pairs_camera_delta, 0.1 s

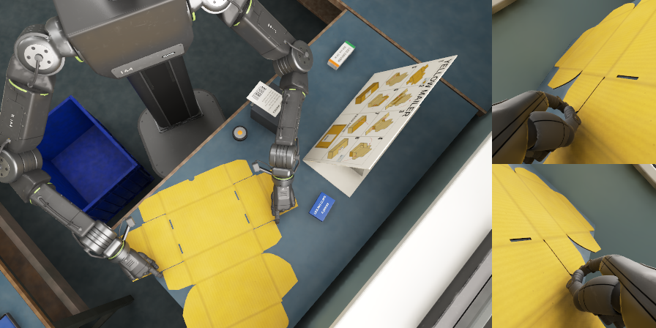R -292 307 997, 11 35 93, 69 65 -32, 0, tips 28 65 79, 18 89 103, 4 34 54, -9 32 50, -19 32 46. L 98 137 1044, -1 40 91, -9 -91 40, 0, tips 27 -66 80, 18 -89 103, 5 -33 53, -8 -32 49, -18 -32 46. Base. Camera 1045, 1 -26 -96

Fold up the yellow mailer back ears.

R: position x=+3 y=-1 z=+0 rotation rx=+2.6 ry=+4.7 rz=-2.9 thumb thumb_x=+0 thumb_y=+0 thumb_z=+0 index index_x=+9 index_y=+5 index_z=-1 middle middle_x=+0 middle_y=+0 middle_z=+0 ring ring_x=+0 ring_y=+0 ring_z=+0 little little_x=+0 little_y=+0 little_z=+0 | L: position x=-2 y=+1 z=-1 rotation rx=-2.4 ry=-4.7 rz=+2.9 thumb thumb_x=+0 thumb_y=+0 thumb_z=+0 index index_x=+9 index_y=-5 index_z=-2 middle middle_x=+0 middle_y=+0 middle_z=+1 ring ring_x=+0 ring_y=+0 ring_z=+0 little little_x=+0 little_y=+0 little_z=+0 | base forward=+0 left=+0 turn_left=+0.0
